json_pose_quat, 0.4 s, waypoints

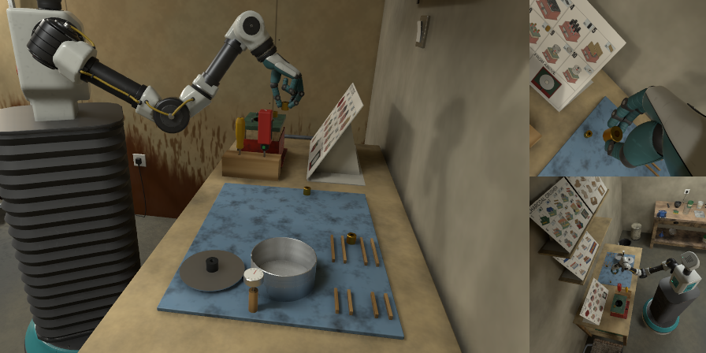R 590 -359 279, 0 0 -100, 95 -31 0, 14, tips 15 33 125, 24 62 125, 7 62 125, -10 43 56, -22 42 51. Base. Camera 150 -1307 505, 35 85 -40, 93 -36 3
{"arm": {"position": [0.590, -0.359, 0.279], "rotation": [0.001, 0.808, 0.589, -0.003], "gripper": 0.014, "thumb": [0.015, 0.033, 0.125], "index": [0.024, 0.062, 0.125], "middle": [0.007, 0.062, 0.125], "ring": [-0.010, 0.043, 0.056], "little": [-0.022, 0.042, 0.051]}, "base": [0.000, 0.000, 0.000]}

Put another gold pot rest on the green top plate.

{"arm": {"position": [0.643, -0.237, 0.288], "rotation": [0.003, 0.656, 0.755, 0.002], "gripper": 0.000, "thumb": [0.015, 0.045, 0.122], "index": [0.023, 0.058, 0.124], "middle": [0.006, 0.055, 0.123], "ring": [-0.010, 0.042, 0.056]}}
